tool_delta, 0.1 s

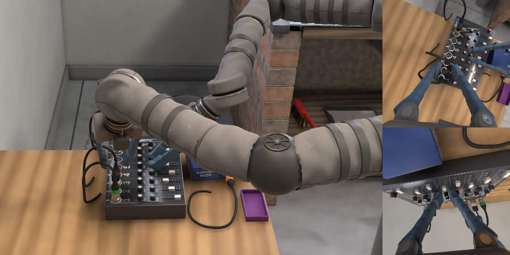R -51 844 1174, -65 76 -5, 8 0 -100, 17. L -136 776 1080, -11 90 42, 97 0 26, 33. Camera 1727, 2 54 84, 100 -4 0

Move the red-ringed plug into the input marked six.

R506500507500501500501 L497503549500500500500
